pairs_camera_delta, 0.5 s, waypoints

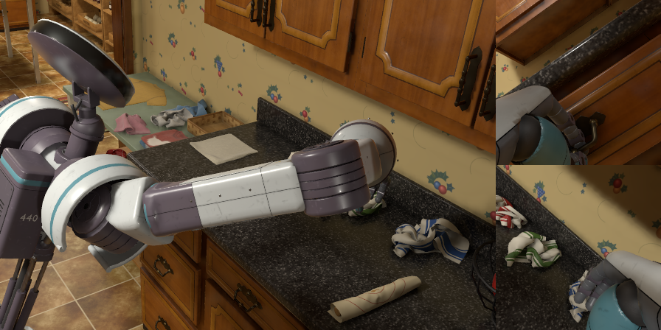R 326 97 1589, -5 87 49, 62 -35 70, 59, tips 21 18 154, 30 98 154, 6 98 155. L -329 209 2114, 58 39 72, -57 82 1, 0, tips 23 -52 151, 30 -66 153, 7 -67 152. Base. Camera 1957, 6 -88 -47

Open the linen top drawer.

R: position x=+0 y=+1 z=-1 grip=+1 thumb thumb_x=+0 thumb_y=+0 thumb_z=+0 index index_x=+0 index_y=-1 index_z=+0 middle middle_x=+1 middle_y=+0 middle_z=+0 | L: position x=-18 y=+2 z=-14 rotation rx=+0.2 ry=+0.1 rz=+0.1 thumb thumb_x=+2 thumb_y=-25 thumb_z=-11 index index_x=-1 index_y=+18 index_z=-8 middle middle_x=+0 middle_y=+6 middle_z=-2 | base forward=+0 left=+0 turn_left=+0.0
